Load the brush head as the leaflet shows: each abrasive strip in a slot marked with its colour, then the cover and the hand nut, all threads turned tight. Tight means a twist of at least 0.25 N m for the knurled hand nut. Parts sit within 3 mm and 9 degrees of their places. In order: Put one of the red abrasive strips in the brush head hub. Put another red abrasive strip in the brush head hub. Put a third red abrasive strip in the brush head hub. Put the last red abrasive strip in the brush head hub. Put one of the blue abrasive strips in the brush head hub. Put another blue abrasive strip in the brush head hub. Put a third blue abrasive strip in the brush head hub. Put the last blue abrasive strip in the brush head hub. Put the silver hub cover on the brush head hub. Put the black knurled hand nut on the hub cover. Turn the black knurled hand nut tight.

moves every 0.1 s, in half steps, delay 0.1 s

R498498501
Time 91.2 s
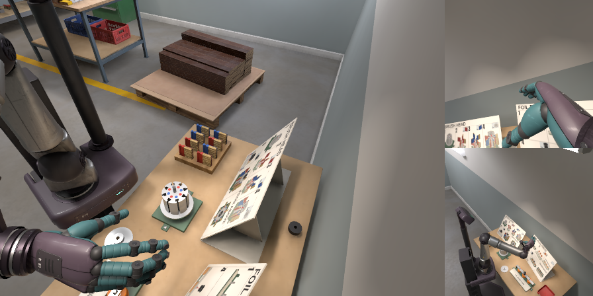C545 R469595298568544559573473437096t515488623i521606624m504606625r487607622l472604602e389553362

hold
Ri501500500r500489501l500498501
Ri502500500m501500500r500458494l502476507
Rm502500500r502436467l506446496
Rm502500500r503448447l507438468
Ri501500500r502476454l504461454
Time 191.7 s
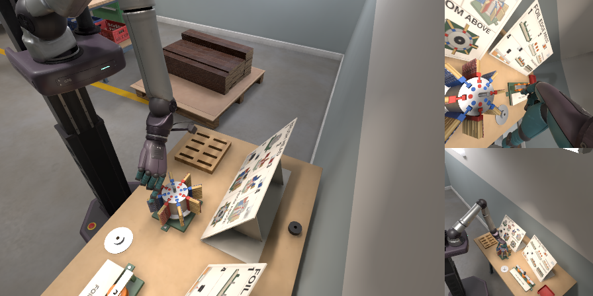C545 R450650360458589484530498405071t515488623i515604624m506543575r490540566l479539560e447518412

R470498479500518469500
R457500472499528456500
R448502467498536445500
R443502466496540442500
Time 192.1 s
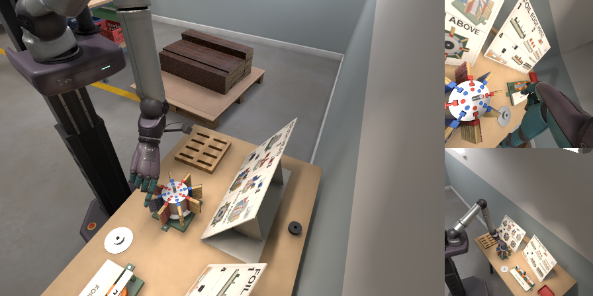C545 R447651358470594488522494403071t515488623i515604624m506544574r490540566l479539560e446517410

R442504464493542441500
R442504464492544442500t500511502i500495501
R442506464491548444500t500518502i500488501
R440506463491550444500i500488501
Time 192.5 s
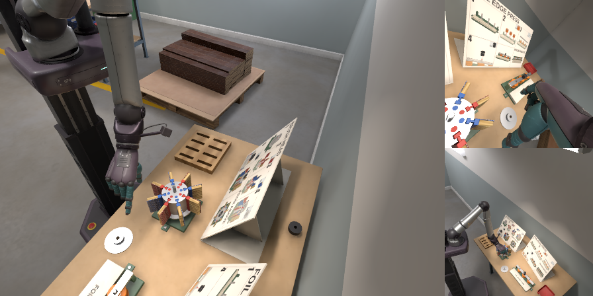C545 R439652351498599488496488401069t515489623i515603625m506544574r490540566l479539560e440517398

R436508460494552447500t500512500
R432516457500552449500t500511499i500492499
R436542456502550454500t500506500i500490500
R440574460501544462500t500506500i500490500
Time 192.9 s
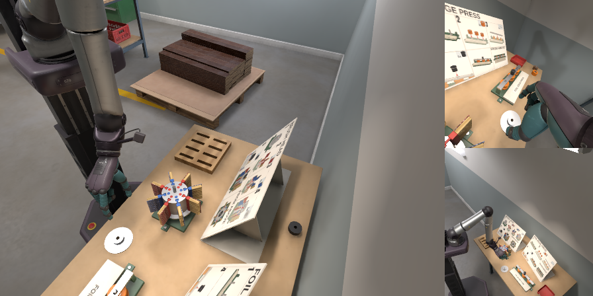C545 R429654344526595481460493409041t515510624i515587626m506544574r490540566l479539560e428522378

R460602473500530473500t500506500i500497500l500500499
R476614487t500502500i500497500l500501500
R490598498t500505499i500493499m500500499l500500499
R496574502t500498500i500499500m501500500l500500501
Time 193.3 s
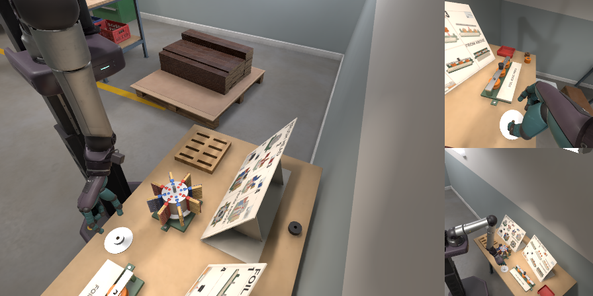C545 R423670339536590476445500416032t515515624i515580626m506544574r490540566l479539559e425540367

R496542502t500499500i500501500m500500501
Ri500503500m500500501
hold
hold
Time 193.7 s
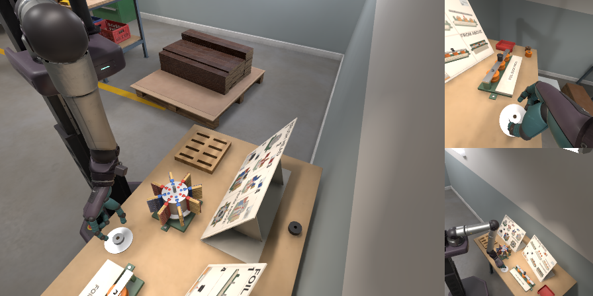C545 R423677339537590476445500416032t515515624i515579625m506543575r490540566l479539560e425546366

Rl500500499
hold
R497506499
R495520498
R493536495
R493550495
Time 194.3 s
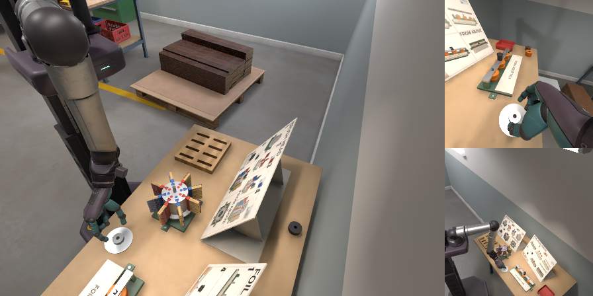C545 R423680338536590476445500416032t515514624i515579625m506543575r490540566l478539559e425549365

R494554496t500505500i500495500
R496550500
R496536502t500505500i500495500
R498520501t500504500i500495500
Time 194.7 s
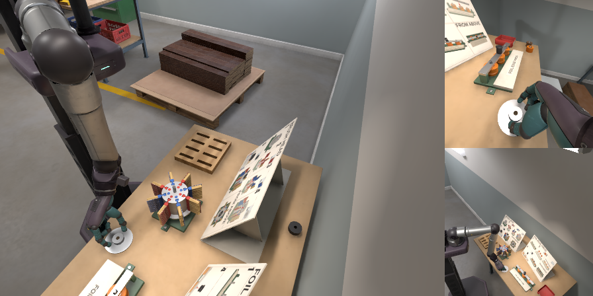C545 R422688338536590476445500416026t515518624i515575625m506543575r490540566l478539559e425555364

R498508501t500504500
Ri500496500
Rt500504500i500496500
Rt500504500i500496500
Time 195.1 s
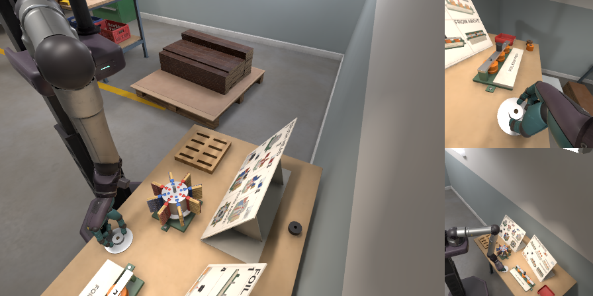C545 R422689338536590476445500416020t515522624i515571625m506543575r490540566l478539559e425558364

Rt500504500i500496500
Rt500501500i500499500
Rt501508498i501492498m500500498r500500499
Rt501516496i502484496m500500497r500500497l501500497
R498496501t502521494i503479494m500500497
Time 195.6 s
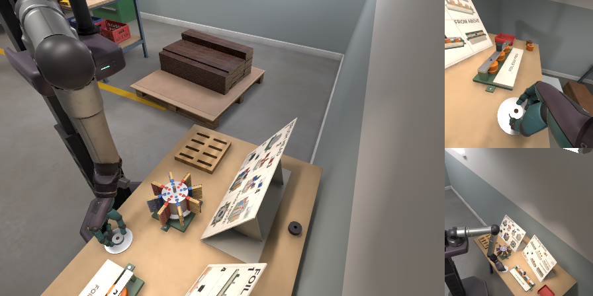C545 R422689338536590476445500416017t515524624i515569625m506543574r490540565l478539559e425558364

R498482501m500500497r500500497
R498462501t502521494i503479493m500500497r500500497l501501498
R498428501m500500497l501501498
R496396502m500500497r500500497l500500498
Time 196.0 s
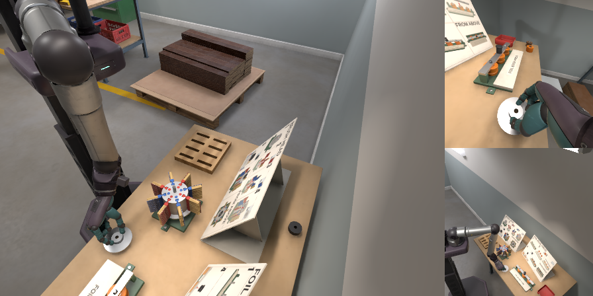C545 R422686338536590476445500416015t515525624i516568625m506544570r490540561l479540556e425556364

R498374501m500500497r500500497l500500498
R499364503
R508362507m500500497r500501498l500501498
R521368516
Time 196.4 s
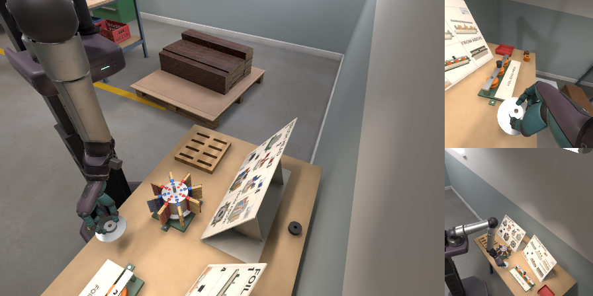C545 R422666338536590476445500416016t515525624i516567625m506544566r490540559l479540553e423537367

R550396534
R577428553t504521494m500501498r499501499l500501499
R602460568
R612478574
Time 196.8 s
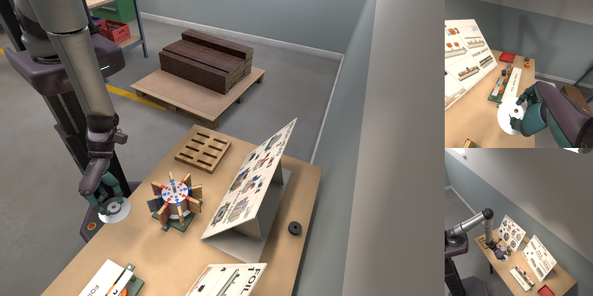C545 R431649343536590476445500416016t515525624i516567625m506544564r490541557l478541552e424518378

R617488576r500501499l500501499
R616492577500502500500
R613494576
R607496572
